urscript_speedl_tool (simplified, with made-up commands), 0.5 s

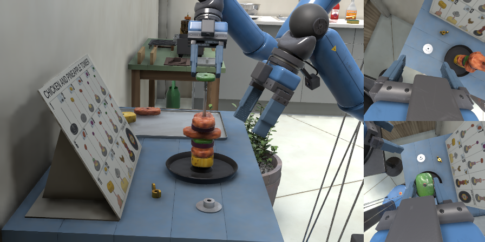R 65 214 1105, -3 82 -57, -100 0 4, 48. L 149 275 902, -45 88 -11, -24 0 97, 94. Base. Camera 474, 1 30 96, 100 -3 0

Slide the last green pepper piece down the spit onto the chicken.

right: speedl(in_tool([-0.009, -0.001, 0.013, 0.01, 0.01, 0.01]), a=5)
right: rq_move(133)
left: speedl(in_tool([0.000, 0.000, 0.000, 0.00, 0.00, 0.00]), a=5)
left: rq_move(0)
set_base([0.000, 0.000, 0.000])
